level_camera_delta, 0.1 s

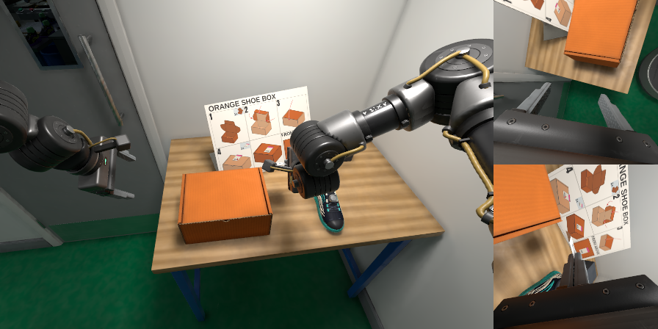R 122 475 493, -9 58 81, -5 -81 58, 0. L -294 430 400, 19 87 45, 12 44 -89, 88. Base. Camera 696, 0 70 72, 100 0 0

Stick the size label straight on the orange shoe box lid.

R442503486499500499501 L500500500 B500500500
